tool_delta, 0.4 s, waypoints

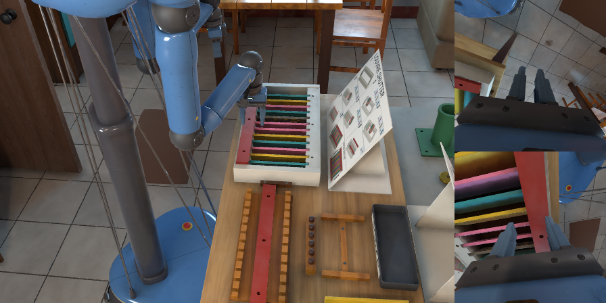R 30 1020 1307, 1 100 0, -99 1 14, 55. L -93 971 1688, 5 100 5, -12 -4 99, 20. Base. Camera 1118, -4 66 75, 100 6 0

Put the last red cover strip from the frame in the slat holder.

R460518508499499500500 L500500500 B500500500
